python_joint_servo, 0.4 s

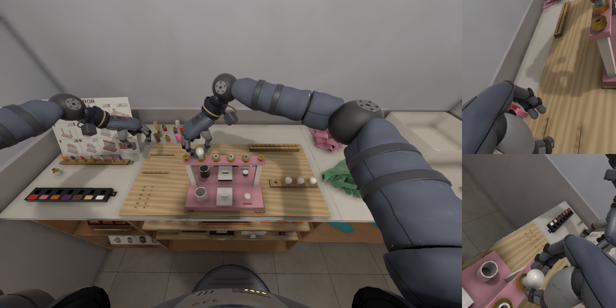R joints 91 10 -89 77 117 -65 -47, 493 107 1070, 1 -1 -100, -32 95 -1, 22, tips 15 29 124, 24 66 125, 6 65 125, -10 40 59, -21 40 53. L joints 106 68 -115 88 121 -50 -43, 563 356 1034, 1 0 -100, -64 77 0, 35, tips 16 -22 124, 23 -72 125, 6 -72 125, -10 -40 66, -21 -39 59. Torso joints 746. Base. Head 0 48. Camera 129 -1 1456, 67 0 -74, 0 -100 0
right.servo_j([1.597, 0.172, -1.547, 1.335, 2.041, -1.140, -0.828])
right.gripper.move(0.022)
right.move_thumb(0.015, 0.029, 0.124)
right.move_index(0.024, 0.066, 0.125)
right.move_middle(0.006, 0.065, 0.125)
right.move_ring(-0.010, 0.040, 0.059)
right.move_little(-0.021, 0.040, 0.053)
left.servo_j([1.850, 1.179, -2.003, 1.528, 2.112, -0.876, -0.748])
left.gripper.move(0.035)
left.move_thumb(0.016, -0.022, 0.124)
left.move_index(0.023, -0.072, 0.125)
left.move_middle(0.006, -0.072, 0.125)
left.move_ring(-0.010, -0.040, 0.066)
left.move_little(-0.021, -0.039, 0.059)
torso.move(0.746)
base.move(0.000, 0.000, 0.000)
head.move(0.001, 0.837)

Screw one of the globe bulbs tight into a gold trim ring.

right.servo_j([1.840, 0.240, -1.841, 1.654, 1.692, -0.719, 0.208])
right.gripper.move(0.007)
right.move_thumb(0.017, 0.043, 0.120)
right.move_index(0.022, 0.060, 0.123)
right.move_middle(0.006, 0.058, 0.122)
right.move_ring(-0.010, 0.042, 0.056)
right.move_little(-0.021, 0.041, 0.051)
left.servo_j([1.850, 1.179, -2.003, 1.526, 2.113, -0.877, -0.751])
left.move_thumb(0.015, -0.022, 0.124)
left.move_middle(0.006, -0.071, 0.125)
left.move_ring(-0.010, -0.040, 0.065)
